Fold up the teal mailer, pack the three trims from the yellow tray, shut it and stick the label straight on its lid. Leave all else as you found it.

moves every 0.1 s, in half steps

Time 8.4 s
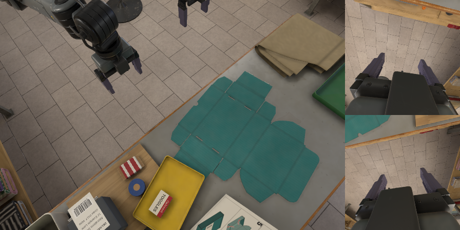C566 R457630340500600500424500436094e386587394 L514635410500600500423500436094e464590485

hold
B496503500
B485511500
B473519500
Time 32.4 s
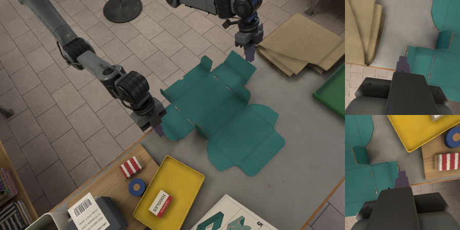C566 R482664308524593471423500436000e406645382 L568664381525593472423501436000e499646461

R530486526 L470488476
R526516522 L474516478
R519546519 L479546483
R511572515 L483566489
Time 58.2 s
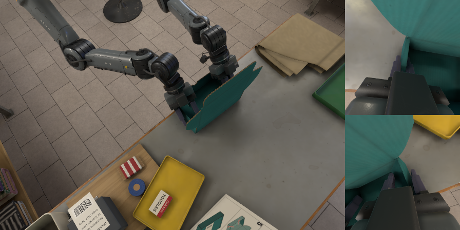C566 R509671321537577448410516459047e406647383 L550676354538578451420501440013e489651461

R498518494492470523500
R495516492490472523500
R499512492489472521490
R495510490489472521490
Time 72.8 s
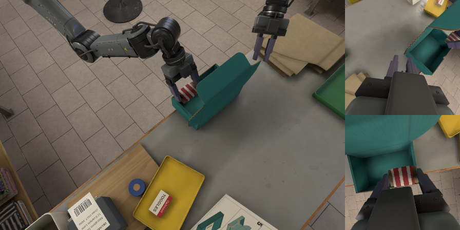C566 R509654343528590466423499436077e415644389 L568643363481571432403497524024e530601461

R547500537
R515500511
hold
hold
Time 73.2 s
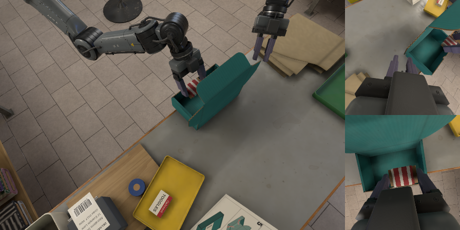C566 R512655346528590466423499436077e418641390 L568644363481571432403497524024e530601461

hold
hold
R502498500 L502498502
R502498500
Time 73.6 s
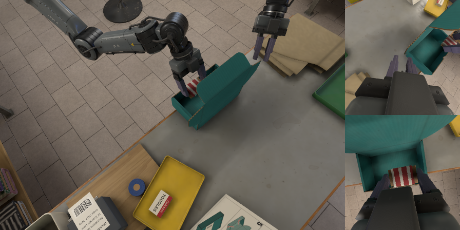C566 R513654346528590466423499436077e418641390 L568643364481571432403497524024e530601461

R502498500 L502500500
L502500500
hold
hold
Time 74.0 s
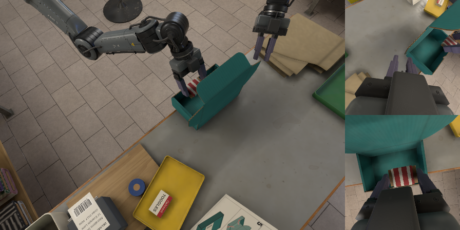C566 R513654346528590466423499436077e419641390 L569643364481571432403497524024e530600461

R502540496
R503580492502500500500
R503596492502500500500
R506586494
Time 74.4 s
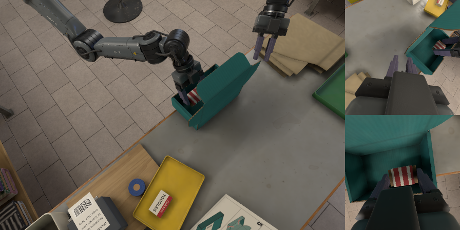C566 R514670344528590467423500436077e416643390 L569643364481571432403497524024e530600461

R502562496
R502534498500500498515
hold
R500502500500500500500
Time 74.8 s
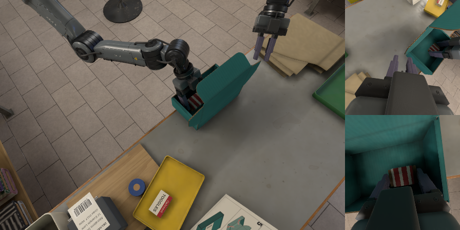C566 R514677344529590467423501436077e414645390 L569643364481571432403497524024e530600461

hold
hold
hold
R498494502
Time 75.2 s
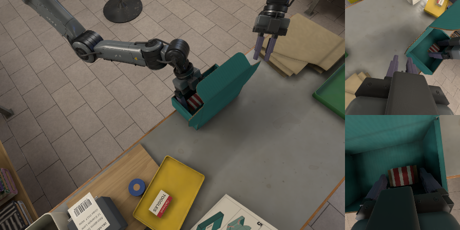C566 R514677344528590466423500436092e414645390 L569643364481571432403497524024e530600461

R495464508
R491430513500500500497
R489408513
R482406507
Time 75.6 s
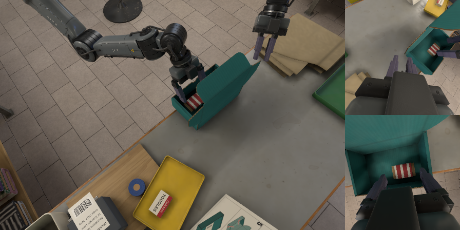C566 R512661346529590466423501436089e415645391 L569643364481571432403497524024e530600461

R456436477498502498500
R430472447496504498497
R415496430494504498500
R415500428494504496497
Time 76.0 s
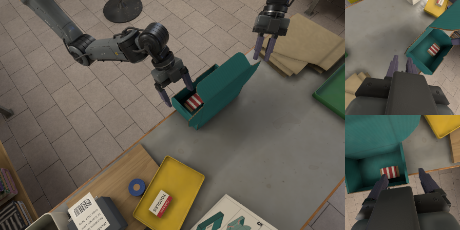C566 R497655335530588463422500438083e409648389 L568643364481571432403497524024e530600461

R419502428494504496500
R423502425494502496497
R428504417494502496500
R436506412496504496497
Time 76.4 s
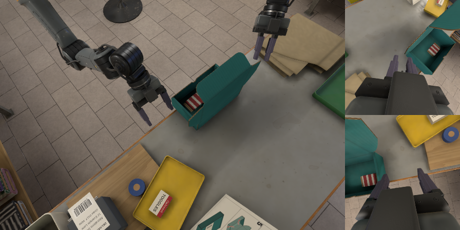C566 R480655318532585459421500439077e400653388 L569643364481571432403497524024e530600461

R445506408496504496500
R453508403494504496497
R455510401494504496500
R453510401494504496500e481484461
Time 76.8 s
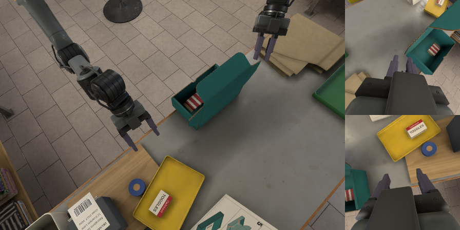C566 R469657296533583455419500441074e397651382 L569643364481571432403497524024e530600461

R453510403494504496500e479480457
R453508401494504494500
R455510403494504494500
R458510411494502496500
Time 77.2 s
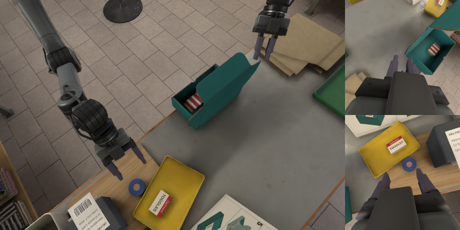C566 R459660275535579450417500444074e393646373 L569643364481571432403497524024e530601461

R474504444496502498500
R491502483
R500502502
hold
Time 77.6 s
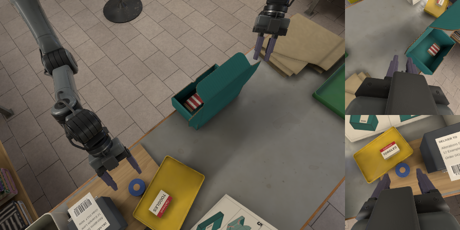C566 R457660270535579449417500444074e391643370 L569643364481571432403497524024e530601461

hold
hold
L498500498
R500500500 L498500498
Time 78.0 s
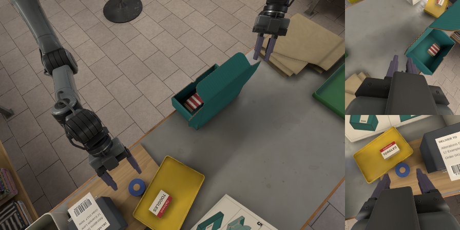C566 R457660270535579449417500444074e391643370 L568643363481571432403497524024e530601461

hold
hold
R507520487
R515542479
R518548477
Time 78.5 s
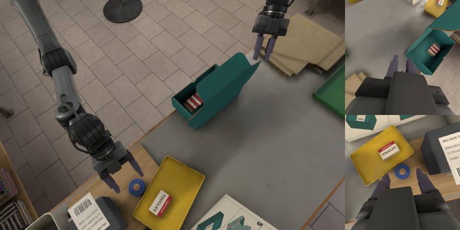C566 R458665268534579449417500444074e391642368 L568643363481571432403497524024e530601461

R516546477
R511542483
R505534490
R502518496
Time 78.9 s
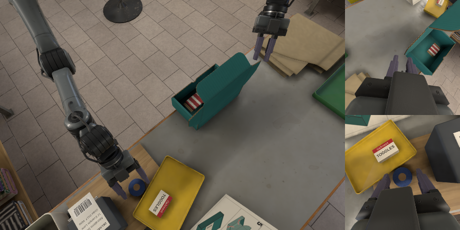C566 R461674264534579449417500444074e392639366 L568643363481571432403497524024e530601461

hold
hold
R500500500500500500497
hold
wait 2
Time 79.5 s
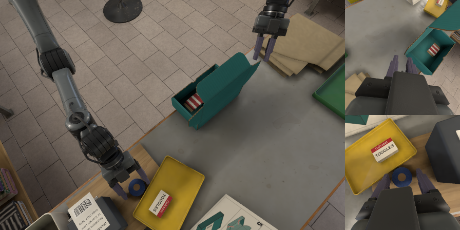C566 R461674264534579449417500444073e392639366 L568643363481571432403497524024e530601461

hold
R500500500500500500497
hold
R500500500500500500497
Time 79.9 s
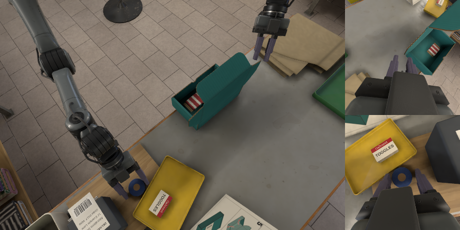C566 R461674264534579449417500444065e392639366 L568643363481571432403497524024e530601461

hold
R500500500500500500497
hold
R500500500500500500497
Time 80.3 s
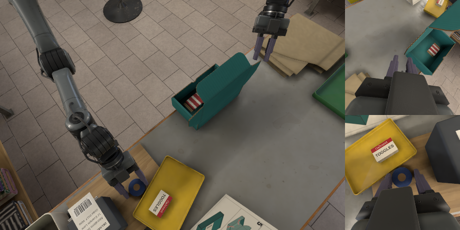C566 R461674264535579449417500444059e392639366 L568643363481571432403497524024e530601461

hold
R500500500500500500497
hold
R500500500500500500497
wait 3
R500498502
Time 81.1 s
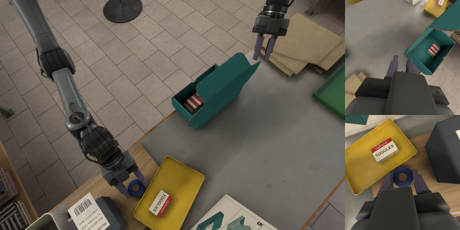C566 R461674264534579449417500444054e392639366 L568643363481571432403497524024e530601461

R500490504500500500497
R499464510
R499438520
R511430539500498500500
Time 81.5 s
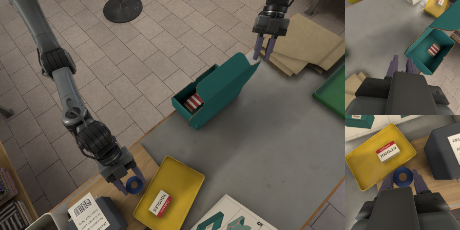C566 R461667266535579449417500444054e392640367 L568643363481571432403497524024e530601461

R524438560
R538460580502498500500
R548478589
R553486593500496500500
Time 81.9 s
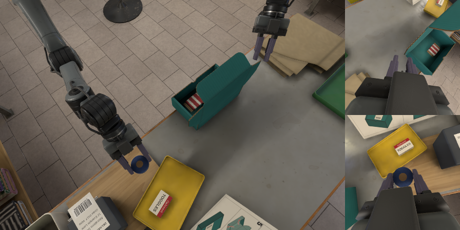C566 R468657282535579450418500443054e395646374 L568643363481571432403497524024e530601461

R552486591
R554488588500496500500
R558488586
R564490584500496500500
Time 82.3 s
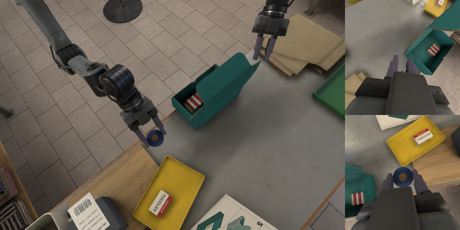C566 R480654302537579450419500441054e397650380 L568643363481571432403497524024e530601461

R568494579500496500500
R573496575502496500500
R577496571502496500500
R581498567500496500500
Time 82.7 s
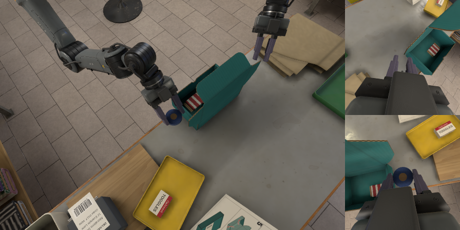C566 R496653319538579452421500439054e402648382 L568643363481571432403497524024e530601461

R583502564500496500500
R585502564500496500500
R578502561500496500500
R547502539
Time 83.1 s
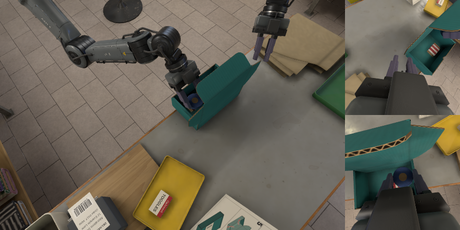C566 R514653333539579452423500437054e412642383 L568643363481571432403497524024e530601461

hold
R498500498
hold
R502506498
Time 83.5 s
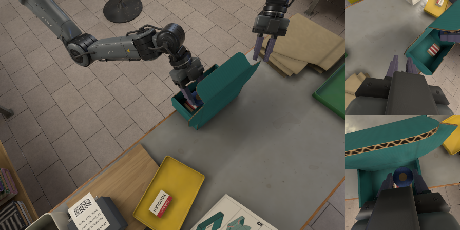C566 R516654334539579453423500436054e413642384 L568643363481571432403497524024e530601461

R511538489
R517574479
R516592477
R513588483
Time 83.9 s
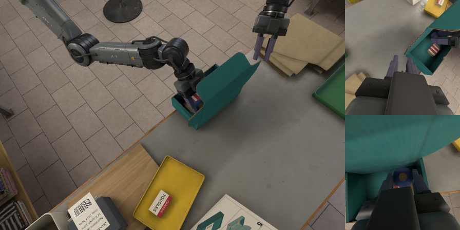C566 R519667331539579453423500436054e413642384 L568643363481571432403497524024e530601461

R507562491
R502532498500500498511e496502496
R500512502
R498504498500500500500
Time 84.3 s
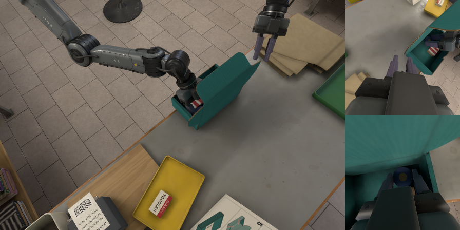C566 R520676330540579453423501436059e412642384 L568643363481571432403497524024e530601461

hold
R500494502
R497464508
R491430515
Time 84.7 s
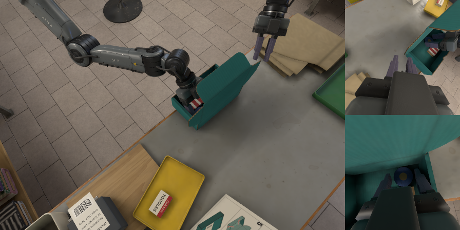C566 R520673331540579453423500436065e412642383 L568643363481571432403497524024e530601461

R487410519
R483408515500498500523
R461434487498494498500
R435468454496492496500
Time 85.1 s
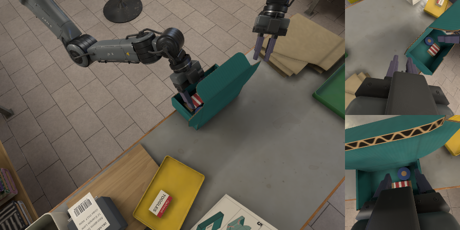C566 R515655332542578453424501434065e411643383 L569643363481571432403497524024e530601461

R417492434494492494500
R417498430494492494500
R423502427496492494500
R432502423496490494500
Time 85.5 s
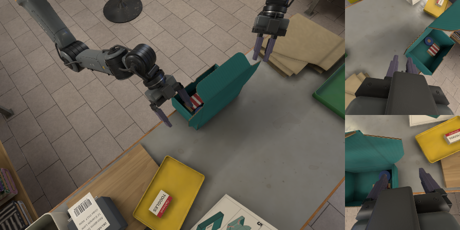C566 R497654317548574453429501430088e400651384 L568643363481571432403497524024e530601461

R442504416494490494500
R452506409494492494500
R459508403494492494500e492482468
R467506400494492494500e493472456
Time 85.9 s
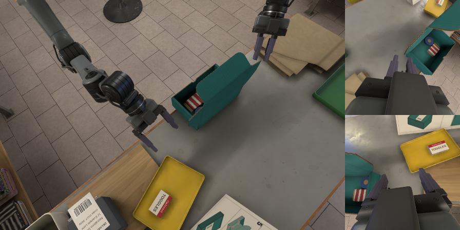C566 R486655297554570454434501425088e398650382 L568643363481571432403497524024e530601461

R469506398496492494500
R469508400496492494500
R469508400493492492500
R469508398494490494500
